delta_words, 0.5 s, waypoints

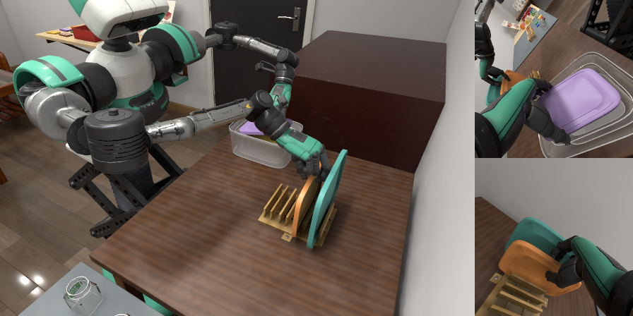R 185 472 586, 22 97 -13, 84 -26 -47, 22, tips 15 28 125, 24 65 125, 6 65 125, -10 40 66, -21 39 60. L 127 506 912, 12 99 -4, 49 -2 87, 96, tips 15 14 122, 21 -108 123, 4 -106 125, -12 -103 122, -28 -98 106. Base. Camera 1427, 0 58 81, 100 0 0

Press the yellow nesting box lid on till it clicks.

R right 0 close 1t500500500i500499500m500500500r500500500l500500500 L down 6 near 2 close 4t499490502i499509503m500503501r501501501l499498499 B500500500
